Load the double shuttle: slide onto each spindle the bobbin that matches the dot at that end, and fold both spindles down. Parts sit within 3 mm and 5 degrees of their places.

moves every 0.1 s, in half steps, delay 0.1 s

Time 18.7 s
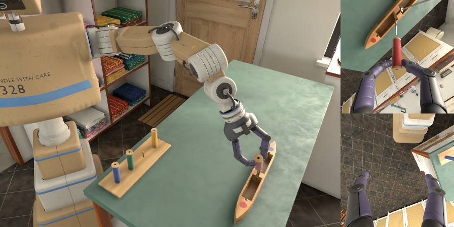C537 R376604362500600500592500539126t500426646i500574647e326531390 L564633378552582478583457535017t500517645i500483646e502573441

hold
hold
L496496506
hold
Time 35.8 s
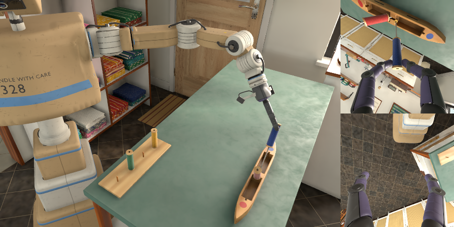C537 R376604362500600500592500539126t500426646i500574647e325531390 L592640422537572441533549581018t500517645i500483646e519587493

L491516492498500501500
L488526489499500503500
L484534484
L483540480
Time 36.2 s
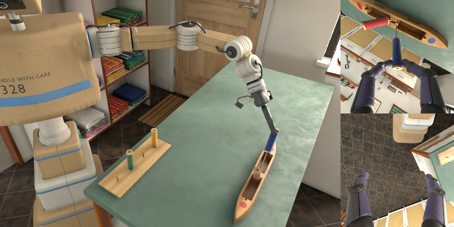C537 R376604362500600500592500539126t500426646i500574647e325531390 L590646419536572441532550581018t500517645i500483646e519589493

L481542479
L481538479
L484534484
L487526487
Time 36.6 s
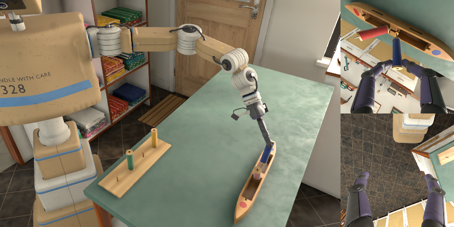C537 R376604362500600500592500539126t500426646i500574647e325531390 L587655414536572441532550581018t500517645i500483646e520592491

L489518491
L492508494t500488495i500517493
Lt500496498i500506498
Lt500501500i500499500
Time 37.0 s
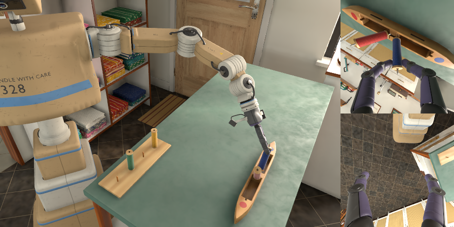C537 R376604362500600500592500539126t500426646i500574647e325531390 L586658412536572441532550581018t500518645i500483646e520593490

Lt500503500i500497500
Lt500505500i500495500
Lt500510500i500491500
Lt500508500
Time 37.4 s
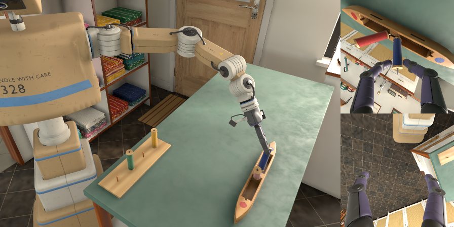C537 R376604362500600500592500539126t500426646i500574647e325531390 L586658413536572441532550581029t500524645i500478646e520593490

hold
hold
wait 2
L497488503
L496478506
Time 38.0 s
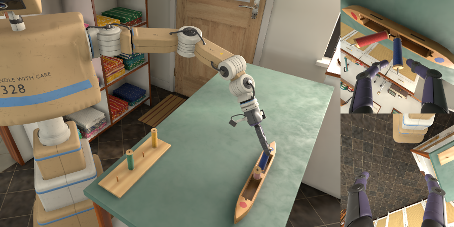C537 R376604362500600500592500539126t500426646i500574647e326531390 L586658413536572441532550581040t500529645i500472646e520593491

L496462508
L496450508
L495438510
L495430510
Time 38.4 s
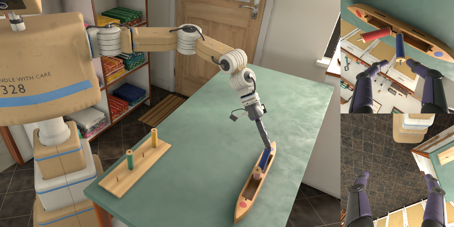C537 R376604362500600500592500539126t500426646i500574647e325531390 L586650414537572441532550580040t500529645i500472646e519590493

L494430508504502499500
L492438501510504497500t500507500i500493500
L486454483521508493500e500464454
L481476466532514490500
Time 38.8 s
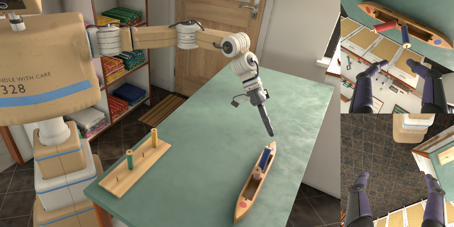C537 R376604362500600500592500539126t500426646i500574647e326531390 L585637415537574443535545582046t500532646i500469646e519585490

L474492452543518484500
L469512445551520481500
L474524452545518483500
L480530464534514487500
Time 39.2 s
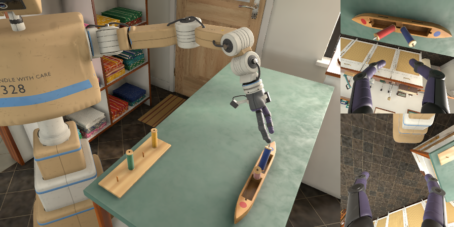C537 R376604362500600500592500539126t500426646i500574647e326531390 L581638405539584463550514585054t500536645i500465646e517578469

L488534481518508492500
L492530494508502498500
L494522502502500499500
L494512502
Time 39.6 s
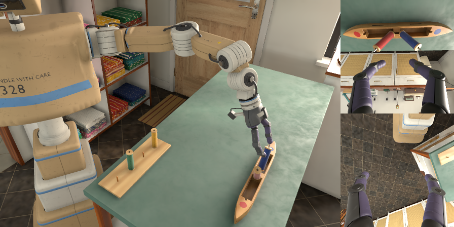C537 R376604362500600500592500539126t500426646i500574647e326531390 L579646401541587472555501584054t500536645i500465646e515581462

L496504501
hold
hold
hold
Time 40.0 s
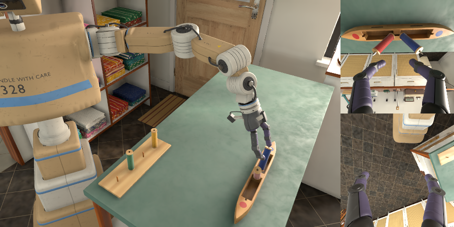C537 R376604362500600500592500539126t500426646i500574647e325531390 L579647401541587472555501584054t500536645i500465646e515581462

L496502501
L496508501
L494518502
L494526502
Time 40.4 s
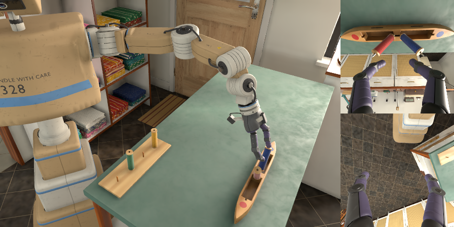C537 R376604362500600500592500539126t500426646i500574647e326531390 L579650401541587472555501584054t500536645i500465646e515582462

L496530501
L496530501t500504501i500495501
L496528501
L494528502t500506500i500494500
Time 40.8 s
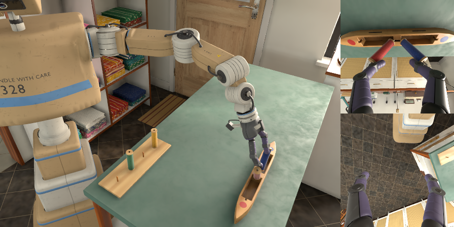C537 R376604362500600500592500539126t500426646i500574647e326531390 L579657401541587472555501584059t500538646i500462647e516586462

L494528502501502497500t500506500i500494500
L497528503t500505500
L497528503500500500500t500507500i500492500
L497530503i500494500
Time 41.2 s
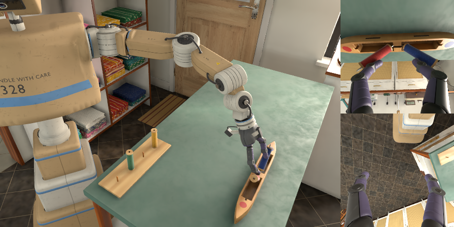C537 R376604362500600500592500539126t500426646i500574647e325531390 L579664401542587473555500583071t500544646i500456647e516590461

L496526501t500509500i500491500
L496524501t500506500
L496520501t500506500i500494500
L494516502i500496500
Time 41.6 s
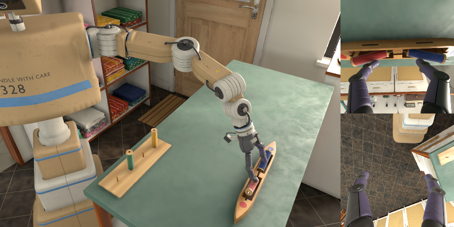C537 R376604362500600500592500539126t500426646i500574647e326531390 L579670401542587473555500584088t500553646i500448647e515593460

L495514504
L497512503i500499500
L496506501
L496502501
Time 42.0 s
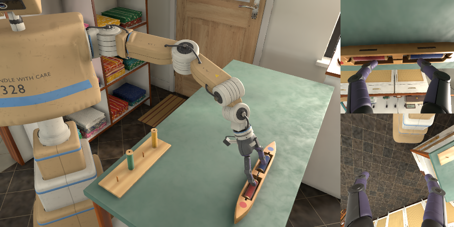C537 R376604362500600500592500539126t500426646i500574647e326531390 L579673401542587472555500584092t500555646i500446647e515595460

hold
hold
hold
hold
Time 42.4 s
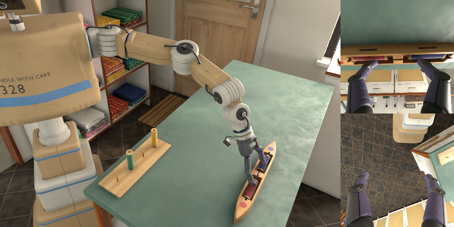C537 R376604362500600500592500539126t500426646i500574647e326531390 L579673401542586472555501584092t500555646i500446647e515595460

L495490504
L495476504
L496456501
L496438501
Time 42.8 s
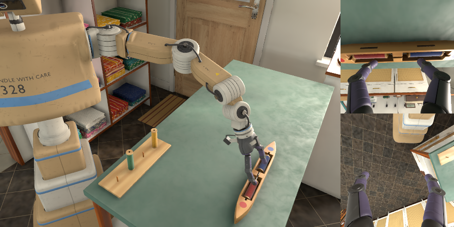C537 R376604362500600500592500539126t500426646i500574647e326531390 L579669401542587472555500584092t500555646i500446647e516593461

L496424501
L495418504
L495420504500500500500
L496434501
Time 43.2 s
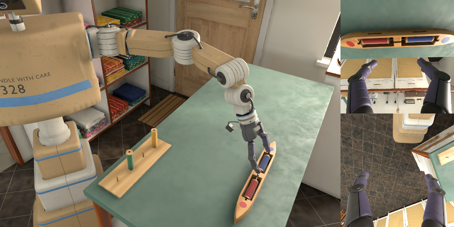C537 R376604362500600500592500539126t500426646i500574647e326531390 L579653401542586472555500583092t500555646i500446647e516585463

L496452501
L496468501e492480490
L496480501
hold
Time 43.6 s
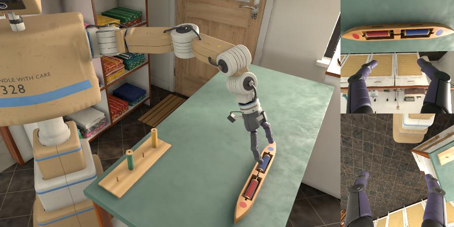C537 R376604362500600500592500539126t500426646i500574647e326531390 L579646401542587472555500583092t500555646i500446647e515580462

hold
hold
hold
hold
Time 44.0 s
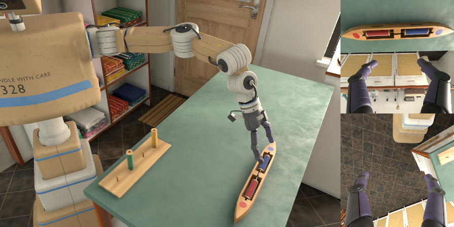C537 R376604362500600500592500539126t500426646i500574647e325531390 L579646401542587472555500583092t500555646i500446647e515580461

hold
hold
hold
hold
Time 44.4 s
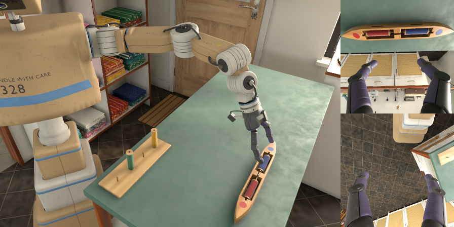C537 R376604362500600500592500539126t500426646i500574647e325531390 L579646401542587472555500583092t500555646i500446647e515580461

hold
hold
hold
hold
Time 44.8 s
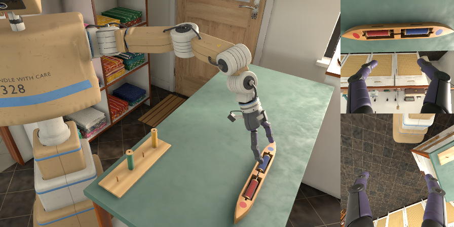C537 R376604362500600500592500539126t500426646i500574647e325531390 L579646401542587472555500583092t500555646i500446647e515580461

hold
hold
hold
hold
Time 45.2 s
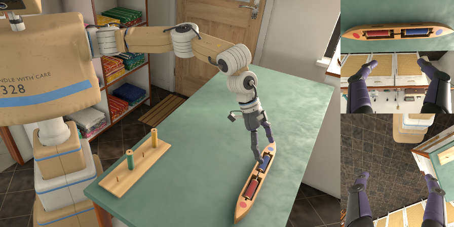C537 R376604362500600500592500539126t500426646i500574647e325531390 L579646401542587472555500583092t500555646i500446647e515580461

hold
hold
hold
hold
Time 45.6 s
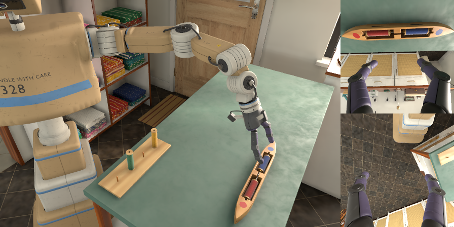C537 R376604362500600500592500539126t500426646i500574647e325531390 L579646401542587472555500583092t500555646i500446647e515580461

done
